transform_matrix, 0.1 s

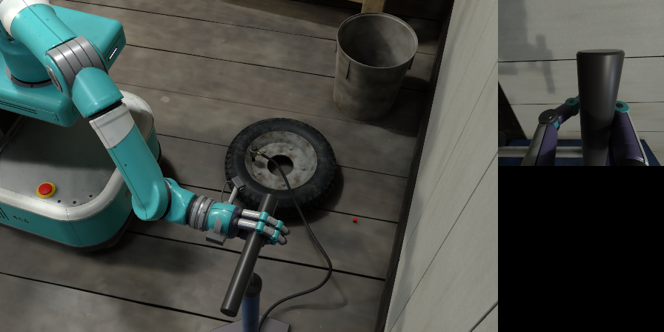R 707 -279 601, 100 -1 -2, 2 1 100, 0, tips 0 1 119, 10 10 124, -10 10 125. Camera 807 -729 1482, -18 54 -82, 95 32 0
matrix: 0.007 0.022 1.000 0.707 1.000 0.009 -0.007 -0.279 -0.009 1.000 -0.022 0.601; gripper: 0.000; thumb: 0.000 0.001 0.119; index: 0.010 0.010 0.124; middle: -0.010 0.010 0.125

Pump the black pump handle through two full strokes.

matrix: 0.006 0.004 1.000 0.708 1.000 -0.004 -0.005 -0.279 0.004 1.000 -0.004 0.583; thumb: 0.000 0.005 0.117; index: 0.010 -0.002 0.120; middle: -0.010 -0.003 0.120
